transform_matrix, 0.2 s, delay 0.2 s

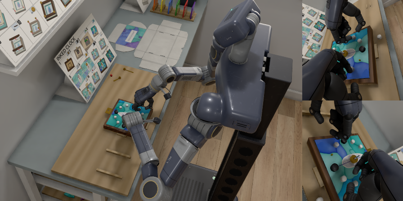R 390 -47 79, 0 0 -100, 82 57 0, 10, tips 18 29 106, 18 64 107, 7 43 69, -10 41 59, -22 40 54. L 386 90 86, 0 1 -100, -41 91 1, 12, tips 17 -28 107, 18 -66 108, 7 -43 74, -10 -40 66, -22 -39 59. Base. Camera 95 982 1330, 16 -65 -74, -95 -30 6
right matrix: -0.566 0.824 0.001 0.390 0.824 0.566 -0.003 -0.047 -0.003 -0.001 -1.000 0.079; gripper: 0.010; thumb: 0.018 0.029 0.106; index: 0.018 0.064 0.107; middle: 0.007 0.043 0.069; ring: -0.010 0.041 0.059; little: -0.022 0.040 0.054
left matrix: -0.913 -0.409 -0.002 0.386 -0.409 0.913 0.008 0.090 -0.001 0.008 -1.000 0.086; gripper: 0.012; thumb: 0.017 -0.028 0.107; index: 0.018 -0.066 0.108; middle: 0.007 -0.043 0.074; ring: -0.010 -0.040 0.066; little: -0.022 -0.039 0.059
base: 0.000 0.000 0.000

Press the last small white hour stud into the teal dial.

right matrix: -0.506 0.863 0.000 0.409 0.863 0.506 -0.003 -0.124 -0.003 -0.002 -1.000 0.095; thumb: 0.017 0.029 0.107; index: 0.018 0.065 0.108; middle: 0.007 0.043 0.074; ring: -0.010 0.042 0.064; little: -0.021 0.039 0.060
left matrix: -1.000 0.027 0.000 0.353 0.027 1.000 0.001 0.005 0.000 0.001 -1.000 0.070; thumb: 0.017 -0.028 0.106
